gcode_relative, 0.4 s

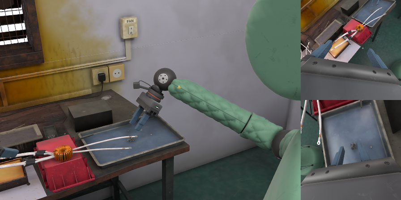R 796 -458 793, 27 56 -79, 90 -44 0, 41. L 797 71 990, 39 -68 -62, -91 -17 -38, 110. Camera 39 392 1441, 56 -70 -43, -79 -62 -2

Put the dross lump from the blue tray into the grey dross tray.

T1 G91 G1 X4.1 Y0.5 Z-3.2
T2 G91 G1 X-0.8 Y0.0 Z0.6
